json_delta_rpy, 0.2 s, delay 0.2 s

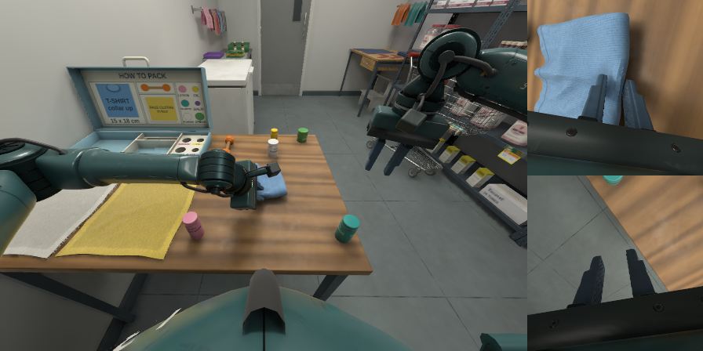R 421 -259 159, -2 5 -100, 41 91 4, 28. L 453 13 34, 47 -34 -81, -86 1 -50, 21. Base. Head 0 42. Camera 113 0 408, 74 0 -67, 0 -100 0

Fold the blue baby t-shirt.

{"left": {"position": {"x": -1.4, "y": 1.5, "z": 16.8}, "rotation": {"roll": 3.6, "pitch": 2.2, "yaw": -2.4}, "grip": 0.24}}
